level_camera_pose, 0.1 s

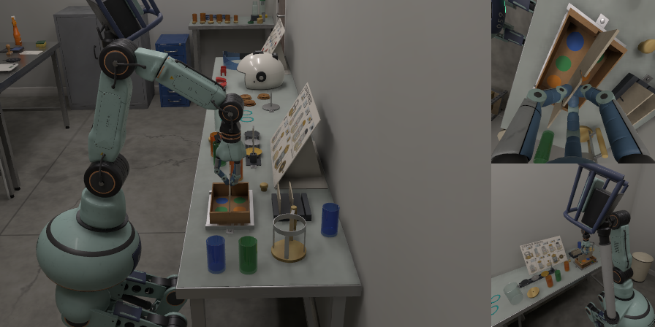R -57 762 1401, -4 100 3, 100 4 1, 0, tips 0 -10 146, 5 4 145, -5 4 146. Base. Camera 878, -1 45 89, 100 1 0
R486691600496600503600504501000t500500500i500500500m500500500 B500500500

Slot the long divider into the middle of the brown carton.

R486692601497600500600503501014t500518489i479488483m522487483
